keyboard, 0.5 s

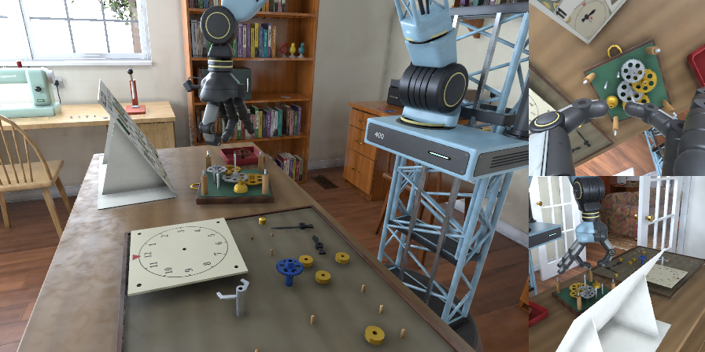R -108 252 848, -2 100 -2, 38 3 93, 23, tips 0 -24 158, 30 122 159, 0 22 161, -30 123 159. Base. Camera 396, 1 38 93, 100 -2 0

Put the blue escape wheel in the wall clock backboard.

> d25 s60 i1 q53 j1 index 0 1 -1
